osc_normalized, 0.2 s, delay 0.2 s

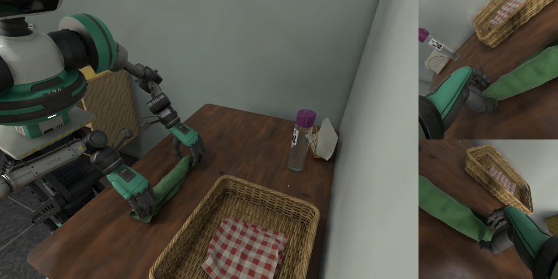R 422 -28 34, 0 0 -100, 100 4 0, 46, tips 15 17 124, 21 77 125, 4 78 125, -12 77 122, -28 79 110. L 426 207 34, 0 1 -100, -100 -4 0, 46, tips 15 -16 124, 21 -77 125, 4 -77 125, -13 -78 122, -28 -79 109. Base. Camera 848 -364 589, -42 72 -55, 87 49 -2

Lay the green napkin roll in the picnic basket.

[0.005, -0.003, -0.010, 0.000, 0.000, 0.000, 0.04, 0.000, 0.000, 0.000, 0.000, 0.000, 0.000, 0.000, 0.000, 0.000, 0.000, 0.000, 0.000, 0.000, 0.000, 0.000, 0.000, -0.001, -0.011, 0.000, 0.000, 0.000, 0.04, 0.000, 0.000, 0.000, 0.000, 0.000, 0.000, 0.000, 0.000, 0.000, 0.000, 0.000, 0.000, 0.000, 0.000, 0.000, 0.000, 0.000, 0.000]
